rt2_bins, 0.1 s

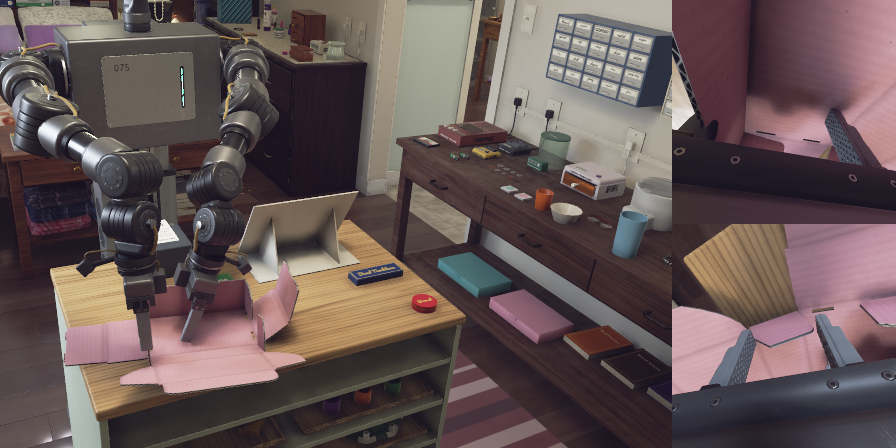R 712 -210 62, 17 2 -99, -96 21 -16, 66. L 632 -116 16, -4 -33 -94, 98 -18 2, 96. Base. Camera 1722 -448 771, -77 47 -43, 49 87 7

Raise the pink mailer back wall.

0 122 129 132 130 133 127 105 128 128 128 128 128 128 33 128 128 128
